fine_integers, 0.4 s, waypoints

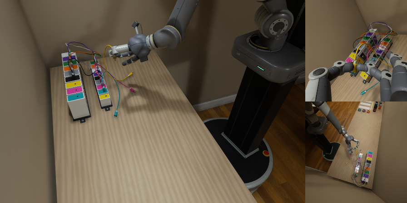R 654 -293 261, 71 -57 -42, -69 -44 -57, 5, tips 0 -18 157, 30 95 176, 0 10 159, -30 95 176. Base. Camera 929 532 813, -35 -62 -70, -87 50 0
65436,-29296,26096,-20591,16542,-16940,475,0,-1756,15659,3034,9451,17586,0,1048,15873,-3034,9481,17635,0,0,0

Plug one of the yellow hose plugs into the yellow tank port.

73786,-32754,23728,-18444,16363,-22120,0,0,232,14420,3034,9531,17592,0,-2060,13507,-3034,9505,17622,11,-2,1
